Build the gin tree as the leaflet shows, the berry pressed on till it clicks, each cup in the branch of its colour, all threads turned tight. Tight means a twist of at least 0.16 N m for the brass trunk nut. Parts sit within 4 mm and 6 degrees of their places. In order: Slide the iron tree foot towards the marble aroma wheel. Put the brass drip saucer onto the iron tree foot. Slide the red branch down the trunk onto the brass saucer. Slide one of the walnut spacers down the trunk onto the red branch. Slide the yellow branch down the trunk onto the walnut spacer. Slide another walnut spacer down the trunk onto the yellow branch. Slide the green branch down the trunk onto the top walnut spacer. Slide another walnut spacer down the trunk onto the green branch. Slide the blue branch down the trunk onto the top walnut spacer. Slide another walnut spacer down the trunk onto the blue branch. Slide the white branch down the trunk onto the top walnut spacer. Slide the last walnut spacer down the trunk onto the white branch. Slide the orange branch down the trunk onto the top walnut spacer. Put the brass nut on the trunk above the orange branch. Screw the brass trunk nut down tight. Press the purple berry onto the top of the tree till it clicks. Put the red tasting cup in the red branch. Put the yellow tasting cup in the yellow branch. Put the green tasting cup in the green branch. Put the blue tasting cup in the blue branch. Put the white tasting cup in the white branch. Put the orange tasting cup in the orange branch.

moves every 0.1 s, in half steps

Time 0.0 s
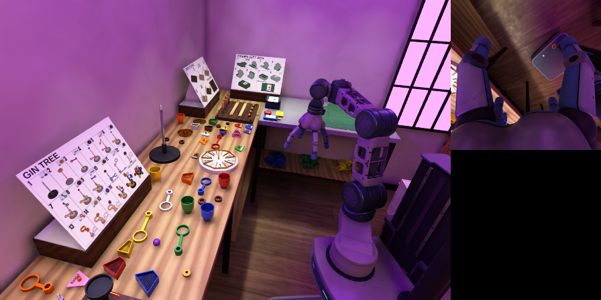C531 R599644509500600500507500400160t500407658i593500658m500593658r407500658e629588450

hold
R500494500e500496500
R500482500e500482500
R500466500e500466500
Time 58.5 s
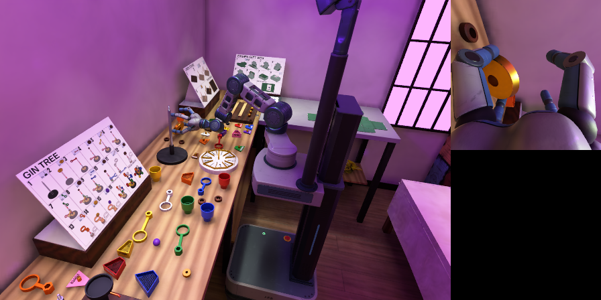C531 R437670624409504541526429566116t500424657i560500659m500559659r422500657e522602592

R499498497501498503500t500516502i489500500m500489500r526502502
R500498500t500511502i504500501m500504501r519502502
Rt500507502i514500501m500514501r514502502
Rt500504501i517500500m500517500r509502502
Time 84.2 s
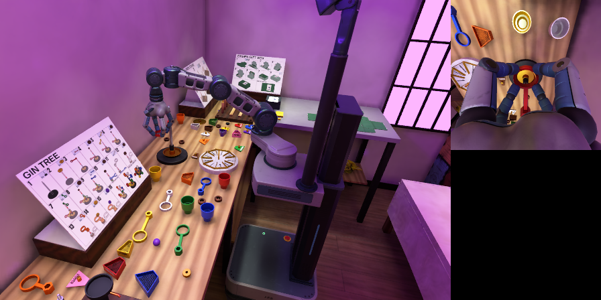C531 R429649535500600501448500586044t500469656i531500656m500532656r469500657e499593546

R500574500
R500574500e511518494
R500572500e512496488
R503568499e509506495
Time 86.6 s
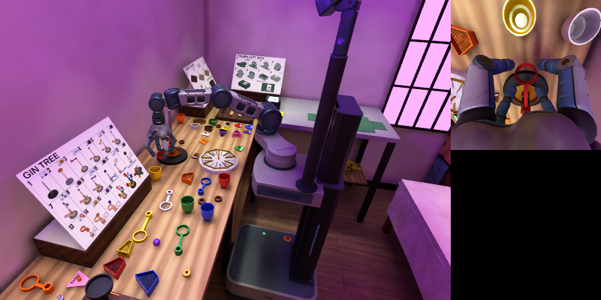C531 R429674535500600501448500585065t500458657i542500657m500542658r457500657e500604546

R554450501499494502500
R590454503500490500500
R611466505497488501500e611456515
R612480522493482506500
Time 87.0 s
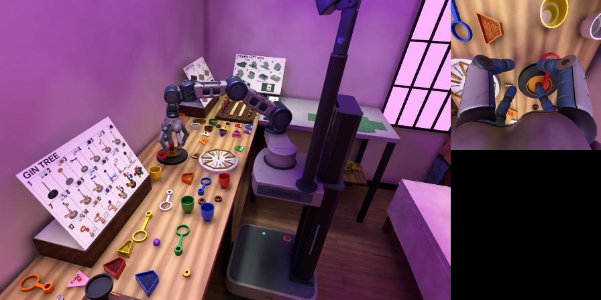C531 R448665536498600499442499581065t500458657i542500657m500542658r457500657e517594548

R606488552490476513500
R580494583485472522500
R547498606481472529500
R519504621479470535500
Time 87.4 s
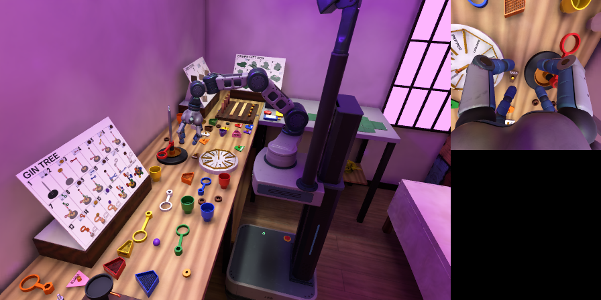C531 R462664554481597488427494568065t500458657i542500658m500542658r457500657e542586557

R502512626481468535500e544518583
R493522627485468537500e524540588
R485530626488468538500
R481538624491468537500
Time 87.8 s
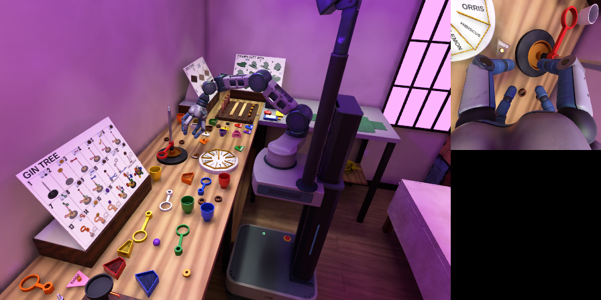C531 R459668580461588472417479551065t500458657i542500658m500542658r457500657e548592574

R478544621495468539500
R476546616497470538500
R475546607500472537500e480586596
R477542586502476531500e478580580
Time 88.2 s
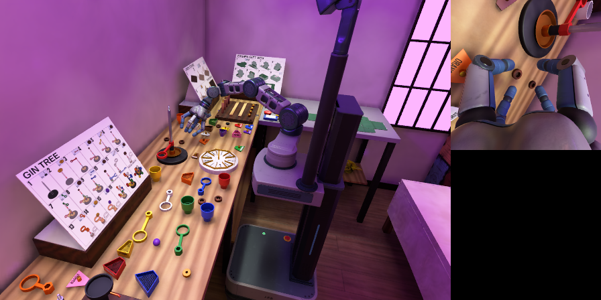C531 R454678603447575461416457532065t500458657i542500658m500542658r457500657e544607596

R484532560502484522500e481560557
R491518533501492513500
R496508514
R498500504501500503500
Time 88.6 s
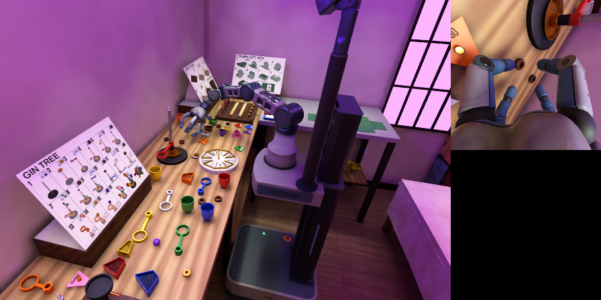C531 R452681609443571458418450527065t500458657i542500658m500542658r457500657e542616604

R500500500
hold
R499502497i499500500m500499500
R492504492t500503499i494500498m500494498r505500499
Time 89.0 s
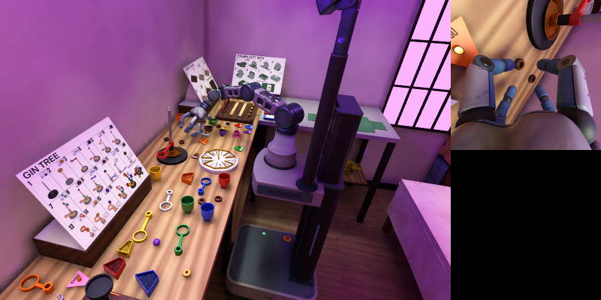C531 R452681609443571458418450527065t500458657i542500657m500542658r457500657e542616603

R480510485t500499500i499500500m500499500r500500501
R463520474t500500501i501500500r501500500
R450528464t500499501
R452534465
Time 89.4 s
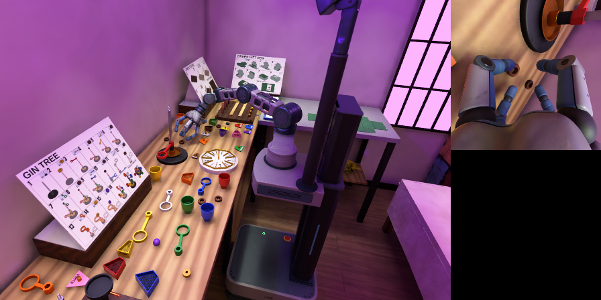C531 R445685604443571458418450527063t500458658i541500657m500541657r459500657e537618601

R463536474m500501500
R482530486
R493520495500502500500
hold
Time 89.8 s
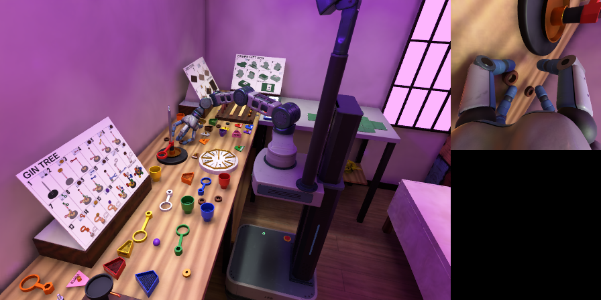C531 R440691600443571458418450527063t500459657i541500657m500541657r459500657e533621600

hold
hold
Rt500505500i496500500m500495500r504500500
hold
Rt500505500i496500500m500495500
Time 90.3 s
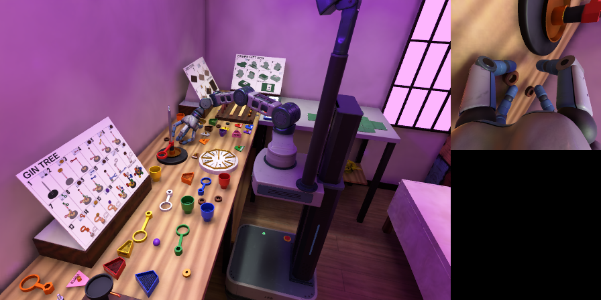C531 R440691600443571459418450528056t500463657i539500657m500538657r462500657e533621600

Rt500503500i496500500m500495500r503500501
R500500500t500502500i496500500r503500501
Rt500504499i494500499m500493498r506500499
Rt500512496i483500494m500483494r517500494
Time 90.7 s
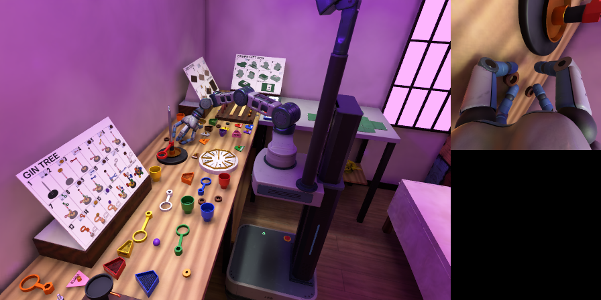C531 R440691600443571459418450528048t500466657i534500657m500533657r465500658e533621600

Rt500516494i478500491m500477490r523500490
R500494500t500511496i486500494m500486494r517500493
R500484500t500506498i499500500m500499500r511500496
R501462498t500503499i509500504m500510504r507500497
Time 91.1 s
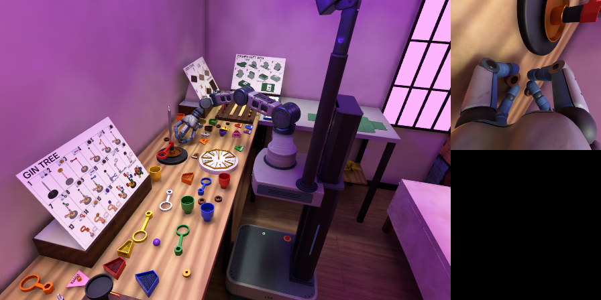C531 R440691600443571459418450528027t500469656i517500650m500515650r468500656e533620600

R502438496t500502500i512500505m500512505r504500499e505472498
R502416490500502500500t500501500i511500504m500511504r502500499e516458487
R503400482502504501500t500501500i508500503m500508503r501500500e519444480
R504390474504504502500t500501500i506500502m500506502r501500500e525438471
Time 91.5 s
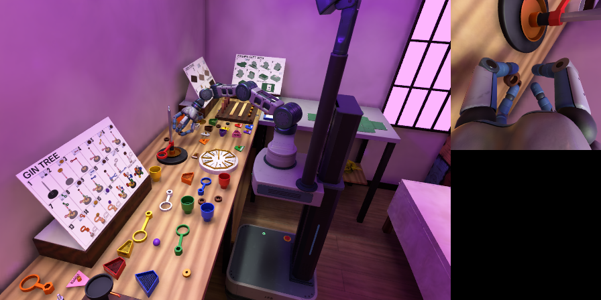C531 R440673598442571460419449529041t500468657i530500656m500528655r466500657e536611597

R504390469504506502500t500500499i504500501r501500500
R505390467502506501500
R504392465502504501500t500501500i501500500r502500499
R503392462500504500500t500504499i495500498m500495498r507500497
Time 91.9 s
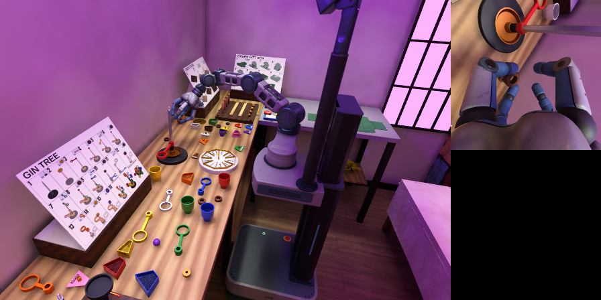C531 R441653593440571464420448531045t500467656i533500657m500531656r465500657e541597590

R505394457498504499500t500508498i489500497m500490497r512500496
R504396454t500510496i487500495m500487495r514500495e505454476
R502398449496502498500t500508497i492500497m500492497r512500496e501460477
R497402445496502498500t500506499i499500500m500499500r509500498e492458477
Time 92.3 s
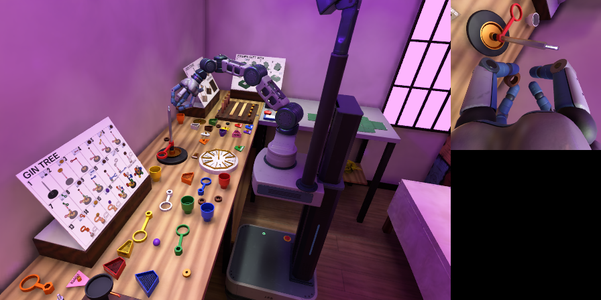C531 R442627582439571465421449534032t500469656i522500653m500520652r467500656e543587584

R492406436494502498500t500503499i505500502m500505502r506500498e484460476
R479426431496504498500t500502500i507500503m500507503r504500499
R461454427498508499500t500501500i507500503m500507503r503500500
R457480437500510500500i506500502m500506502r502501500
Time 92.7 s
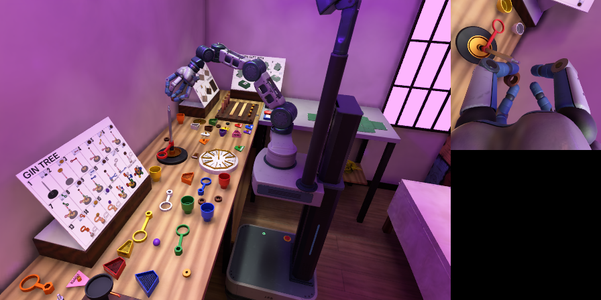C531 R438612568439571466422451538039t500468657i528500655m500526655r466500657e540580577

R464498457502510501500t500501500i505500502m500505502r501501500
R478506480t500501500i504500501
Rm500503501
Ri502500500r501501499
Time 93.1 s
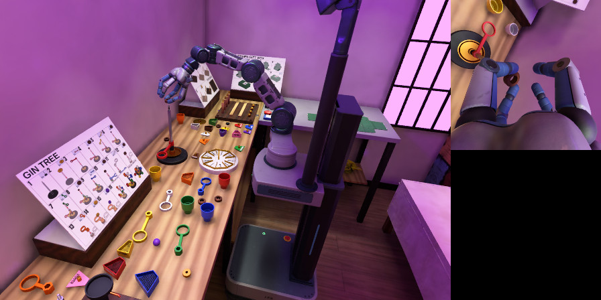C531 R432612562437571469424450541044t500467657i532500657m500531657r465500658e538580573

Rt500501500i502500500r501501500
hold
R500504500m500501500r501500500
R501512498502500501500
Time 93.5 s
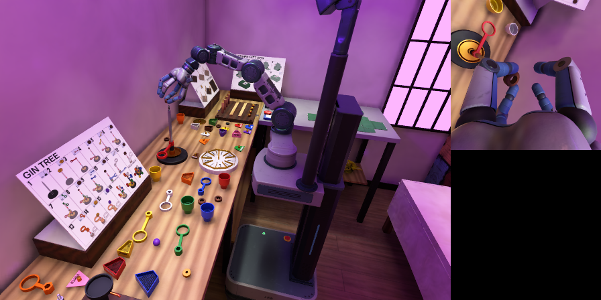C531 R432612562437571469424450541045t500468658i534500657m500532657r464500658e538580573

R502524496503500499500t500500499
R503540497
R501550498e510520496
R500544500t500502500i497500500m500498500r504501499
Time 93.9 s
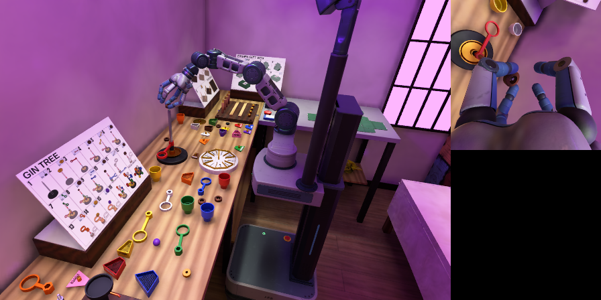C531 R433620561437572470423450540046t500467657i534500657m500532657r464500658e540583572

R500534500t500505499i493500498m500493498r509501497
R500536500t500508498i489500497m500489497r513501496
R502544501t500506498i493500498m500493497r509501497
R502556501t500504499i499500500m500499500r506501498
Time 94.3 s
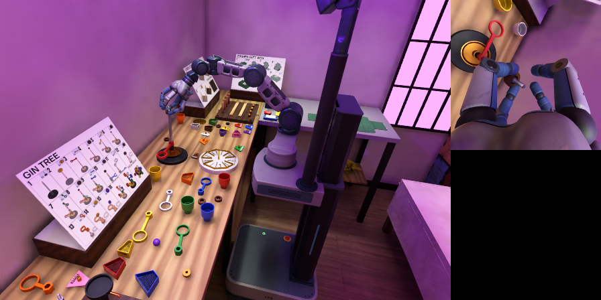C531 R433628561437572470423450540036t500469657i526500655m500524655r467500657e541585571

R500568500t500502499i504500501m500504501r503501498
R500574500t500501500i506500502m500506502r502501499
R500574500i505500501r502501499e500530496
R502574501t500501500i504500501m500504501r501501500
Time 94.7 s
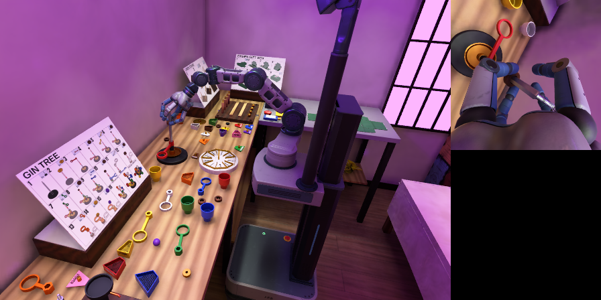C531 R433643561437572470423450540042t500468657i530500656m500529656r466500657e542590570

R500574500t500501500i503500501m500503501r501501500
R500576500t500501500m500503501r501501500
R500574500t500500499i502500501r501501500
R502562501t500500499
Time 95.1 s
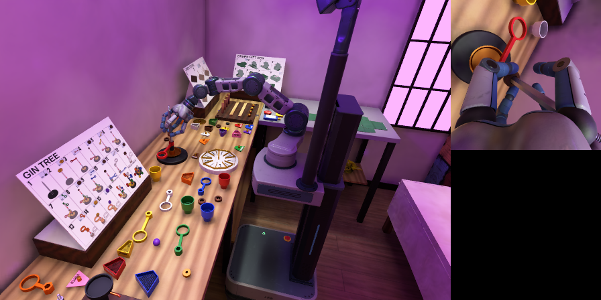C531 R433659562437572470423450540045t500468657i533500657m500532657r465500657e540596570

R500546500
R501532498t500502500i499500499m500499499r503501499
R500520500t500505499i495500498m500494498r508501498e498514499
R500510500t500506499i492500498m500492498r510501497e501510498
